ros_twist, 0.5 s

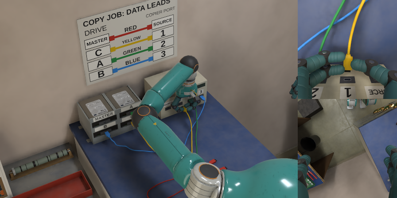R 335 -163 324, 0 0 -100, 0 100 0, 126, tips 0 -75 146, 12 74 147, -12 74 147. L 607 239 42, 5 5 -100, -39 92 3, 8, tips 0 14 129, 12 -11 131, -12 -11 130. Base. Camera -852 406 1290, 78 -1 -63, -4 -100 -4

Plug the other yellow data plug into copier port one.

right_twist: {linear: {x: 0.000, y: 0.000, z: 0.000}, angular: {x: 0.00, y: 0.00, z: 0.00}}
right_gripper: {position: 0.126}
right_thumb: {thumb_x: 0.000, thumb_y: 0.000, thumb_z: 0.000}
right_index: {index_x: 0.000, index_y: 0.000, index_z: 0.000}
right_middle: {middle_x: 0.000, middle_y: 0.000, middle_z: 0.000}
left_twist: {linear: {x: 0.008, y: 0.005, z: -0.005}, angular: {x: 0.00, y: 0.00, z: 0.00}}
left_gripper: {position: 0.000}
left_thumb: {thumb_x: 0.000, thumb_y: 0.007, thumb_z: 0.004}
left_index: {index_x: 0.000, index_y: -0.005, index_z: 0.003}
left_middle: {middle_x: 0.000, middle_y: -0.005, middle_z: 0.002}
cmd_vel: {linear: {x: 0.000, y: 0.000}, angular: {z: 0.000}}
